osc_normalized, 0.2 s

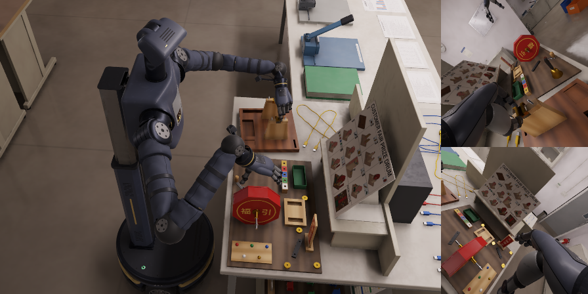R 442 -301 408, 0 0 -100, 97 26 0, 96, tips 15 -12 123, 21 106 124, 4 106 125, -13 107 122, -28 104 102. L 557 287 169, 15 -21 -97, -10 97 -22, 9, tips 15 -30 124, 15 -64 126, 7 -45 63, -10 -43 56, -22 -42 51. Base. Camera 354 -1231 1535, -4 69 -73, 100 7 2

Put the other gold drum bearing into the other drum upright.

[0.000, 0.000, 0.000, 0.000, 0.000, 0.000, -1.00, 0.000, 0.000, 0.000, 0.000, 0.000, 0.000, 0.000, 0.000, 0.000, 0.000, 0.000, 0.000, 0.000, 0.000, 0.000, -0.012, -0.011, -0.004, 0.071, 0.009, 0.014, 1.00, 0.000, 0.000, 0.000, 0.000, 0.000, 0.000, 0.000, 0.000, 0.000, 0.000, 0.000, 0.000, 0.000, 0.000, 0.000, 0.000, 0.000, 0.000]
